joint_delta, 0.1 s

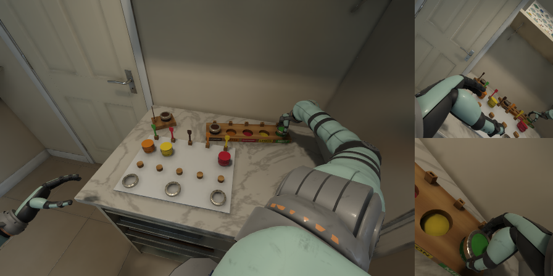R joints -22 68 28 59 80 -55 26, 216 -817 58, 0 0 -100, 59 -81 0, 51, tips 12 4 104, 17 67 105, 3 68 105. L joints 42 22 -29 63 144 -68 18, 510 1 148, -50 -86 -3, -86 50 0, 68, tips 12 1 105, 18 -80 106, 3 -79 106. Torso joints 330. Base. Head -48 41. Camera 72 -64 586, 48 -56 -68, -74 -67 3

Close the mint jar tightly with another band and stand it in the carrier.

R503501498496502498497485t502511500i500492499m500496499 L501500500499500500500499t500500500i500500500m500500500 B500500500
